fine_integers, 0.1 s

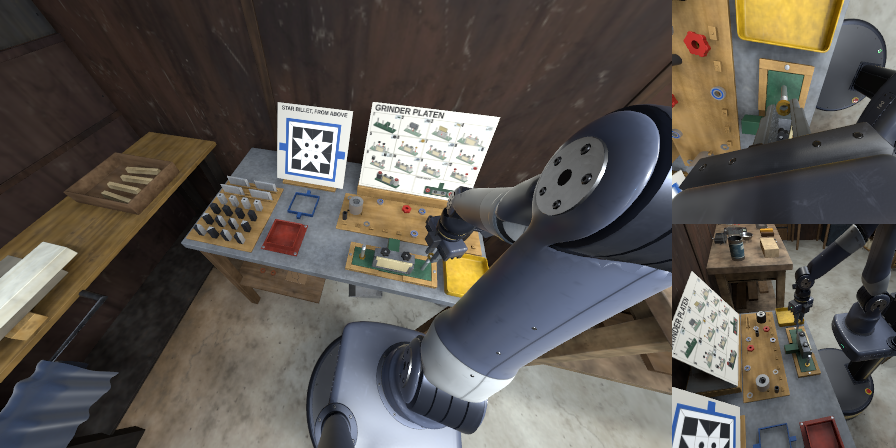R 381 -37 116, 0 0 -100, -91 -42 0, 20. Base. Camera 12 170 703, 57 13 -81, 22 -97 0
38115,-3689,11598,26422,-16953,-11,1976,0,0,0

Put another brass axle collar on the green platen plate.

38082,-3657,10524,26422,-16957,5,1389,6,2,0
